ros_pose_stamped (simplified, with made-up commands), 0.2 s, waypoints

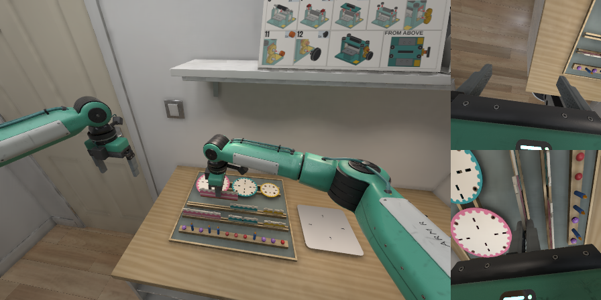R 598 114 108, 1 0 -100, -100 -1 -1, 3. L 528 439 236, 0 0 -100, 0 -100 0, 110. Base. Camera 143 17 615, 82 13 -55, 15 -99 0
right_pose: {position: {x: 0.5976, y: 0.1137, z: 0.1080}, orientation: {x: -0.709, y: 0.705, z: -0.002, w: 0.003}}
right_gripper: {position: 0.0034}
left_pose: {position: {x: 0.5280, y: 0.4386, z: 0.2358}, orientation: {x: 1.000, y: 0.000, z: -0.001, w: 0.001}}
left_gripper: {position: 0.1100}
base: {forward: 0.0000, left: 0.0000, turn_left: 0.000}

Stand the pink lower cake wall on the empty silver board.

right_pose: {position: {x: 0.5954, y: 0.0513, z: 0.1180}, orientation: {x: -0.709, y: 0.706, z: -0.001, w: -0.001}}
right_gripper: {position: 0.0001}
left_pose: {position: {x: 0.5283, y: 0.4384, z: 0.2361}, orientation: {x: 1.000, y: 0.000, z: 0.000, w: 0.000}}
base: {forward: 0.0001, left: 0.0001, turn_left: 0.000}
